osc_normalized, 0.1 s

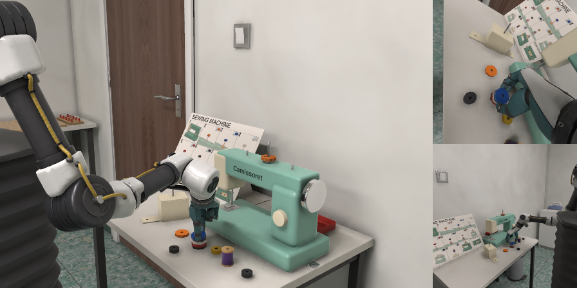R 452 -307 43, 0 0 -100, 87 48 0, 34, tips 15 22 124, 24 71 125, 6 70 125, -10 42 56, -22 42 51. Base. Camera -429 -879 559, 84 49 -24, 51 -86 1

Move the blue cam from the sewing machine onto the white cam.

[0.001, -0.001, -0.007, 0.000, 0.000, 0.000, 0.60, 0.000, 0.000, 0.000, 0.000, 0.000, 0.000, 0.000, 0.000, 0.000, 0.000, 0.000, 0.000, 0.000, 0.000, 0.000, 0.000, 0.000, 0.000]
